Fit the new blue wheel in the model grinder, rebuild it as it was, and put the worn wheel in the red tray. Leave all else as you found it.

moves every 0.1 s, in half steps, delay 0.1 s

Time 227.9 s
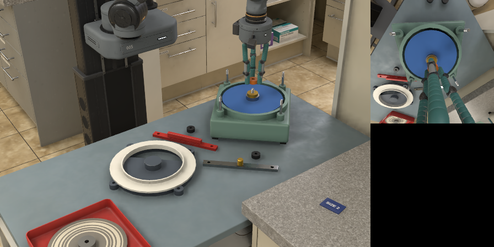C532 R551709648500600500586500550029e501608661

hold
hold
R500500500
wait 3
R500504500
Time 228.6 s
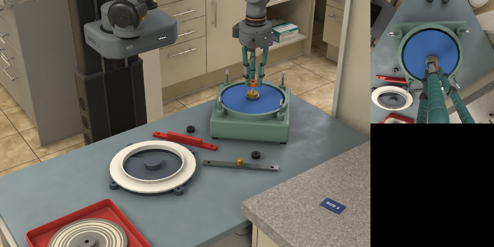C532 R551710648500600500586500550029e501608661

R500510500
R500512500
R500510500
R500510500
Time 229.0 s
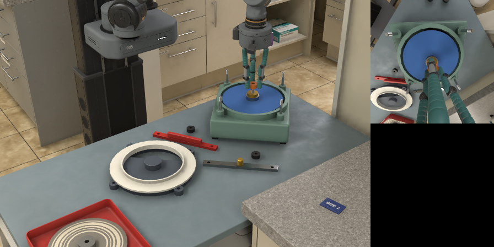C532 R551712648500600500586500550029e502609660

R500510500
hold
hold
hold
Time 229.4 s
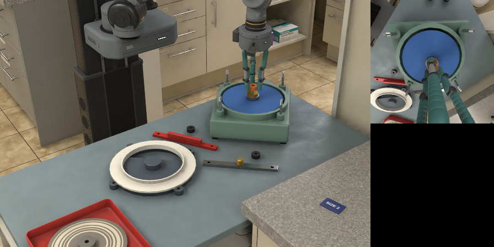C532 R551713648500600500586500550029e502610660

R500504500
R500508500
R500508500
R500506500500508500500
R500502500500550500500
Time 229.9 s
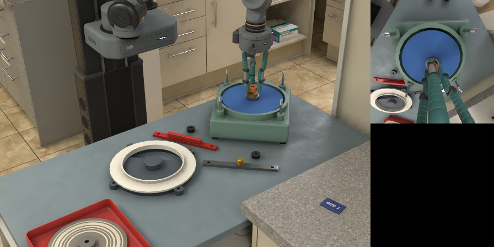C532 R551715648500600500587500550029e503610660

R502502500500594500500
R502502500498616500500
R500502500498620500500
R500502500498620500500
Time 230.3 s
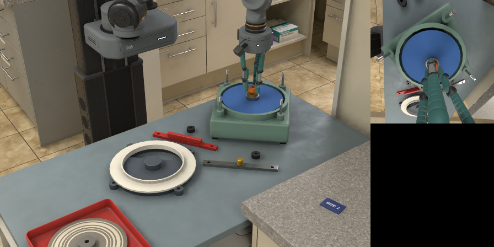C532 R551715648500600500600500495029e503610660

R500502500500620500500
R500502500500622500500
R500502500498622500500
R500502500498622500500
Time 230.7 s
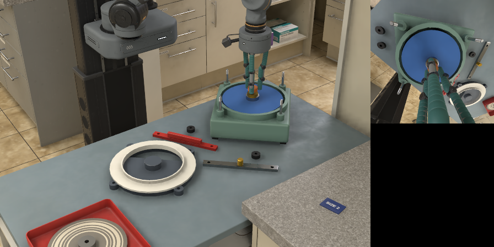C532 R552715648500600500549500413029e503609660

R500502500500620500500e500506498
R500500502500620500500
R500500502500620500500
R500500502500622500500
